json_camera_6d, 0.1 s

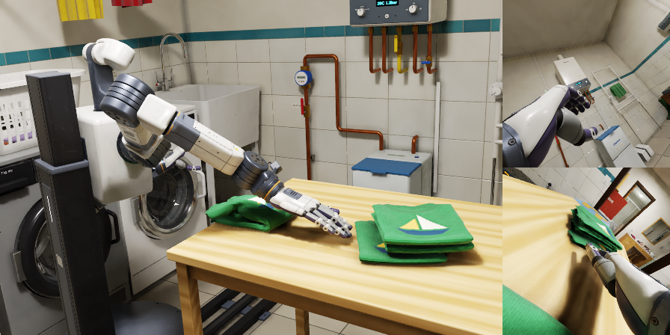R 147 168 1248, 29 94 17, 85 -18 -49, 17, tips 56 103 75, 26 135 106, 4 137 115, -16 135 108, -39 120 88. L -201 -25 2082, 90 26 35, -33 93 16, 40, tips 15 -19 124, 21 -75 125, 4 -74 125, -13 -75 121, -27 -77 109. Base. Camera 1314, -7 -96 -28
{"right": {"position": [0.147, 0.168, 1.248], "rotation": [0.436, -0.284, 0.854, 0.852, -0.175, -0.493], "gripper": 0.017, "thumb": [0.056, 0.103, 0.075], "index": [0.026, 0.135, 0.106], "middle": [0.004, 0.137, 0.115], "ring": [-0.016, 0.135, 0.108], "little": [-0.039, 0.120, 0.088]}, "left": {"position": [-0.201, -0.025, 2.082], "rotation": [0.281, 0.254, -0.925, -0.332, 0.931, 0.155], "gripper": 0.040, "thumb": [0.015, -0.019, 0.124], "index": [0.021, -0.075, 0.125], "middle": [0.004, -0.074, 0.125], "ring": [-0.013, -0.075, 0.121], "little": [-0.027, -0.077, 0.109]}, "base": [0.000, 0.000, 0.000]}

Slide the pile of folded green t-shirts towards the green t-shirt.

{"right": {"position": [0.144, 0.154, 1.245], "rotation": [0.435, -0.284, 0.854, 0.852, -0.176, -0.493], "gripper": 0.017, "thumb": [0.056, 0.104, 0.075], "index": [0.026, 0.135, 0.107], "middle": [0.004, 0.136, 0.115], "ring": [-0.015, 0.136, 0.107], "little": [-0.039, 0.120, 0.088]}, "left": {"position": [-0.201, -0.025, 2.082], "rotation": [0.281, 0.254, -0.925, -0.332, 0.930, 0.155], "gripper": 0.041, "thumb": [0.015, -0.019, 0.124], "index": [0.021, -0.074, 0.125], "middle": [0.004, -0.075, 0.125], "ring": [-0.013, -0.075, 0.121], "little": [-0.028, -0.076, 0.109]}, "base": [0.000, 0.000, 0.000]}
